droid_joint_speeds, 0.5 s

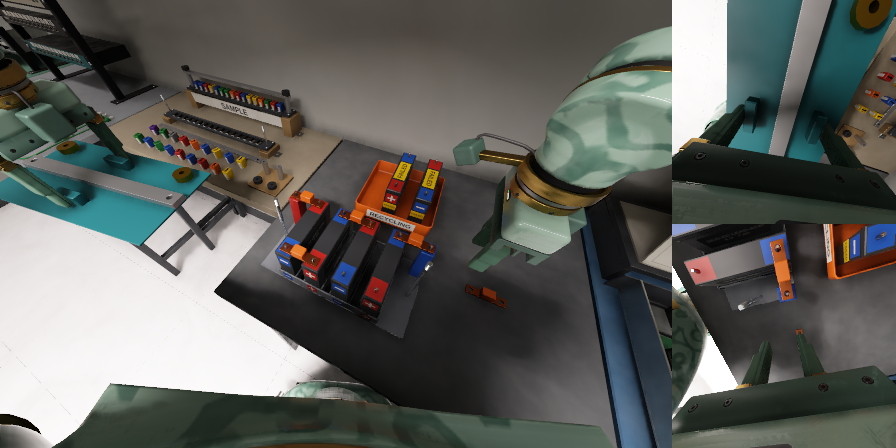R joints 120 55 -96 137 -109 107 -19, 347 -197 164, 1 1 -100, 92 -39 0, 35. L joints 108 78 -78 109 151 -138 -19, 421 419 208, 0 0 -100, 97 -24 0, 99. Torso joints 276. Base. Head 4 53. Camera 166 5 452, 60 4 -80, 7 -100 0

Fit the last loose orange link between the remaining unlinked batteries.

[-0.30, 0.57, -0.35, 0.06, -0.48, -0.24, -0.38, 0.68, 0.00, 0.00, 0.00, 0.00, 0.00, 0.00, 0.00, 0.19, 0.000, 0.000, 0.000, 0.000, 0.00, 0.00]
